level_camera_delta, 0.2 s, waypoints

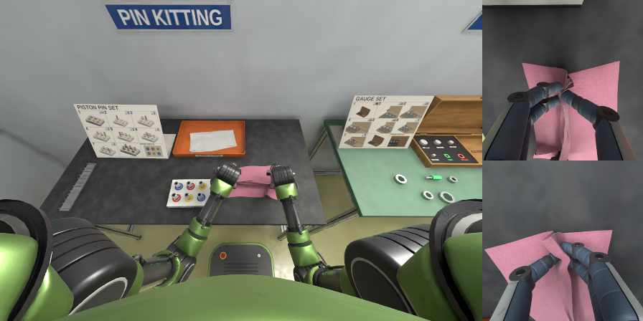R 165 775 349, 0 100 0, -11 0 -99, 0, tips 0 -8 146, 12 4 147, -12 5 148. L -42 758 350, 0 100 -1, 8 1 100, 0, tips 0 6 141, 12 -8 144, -12 -8 144. Base. Head 0 57. Camera 1655, 0 84 54, 100 0 0

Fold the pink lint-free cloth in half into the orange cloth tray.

R500499500500500500501t500527484i500479488m500477487 L500500500t500485492i500513494m500513494 B500500500
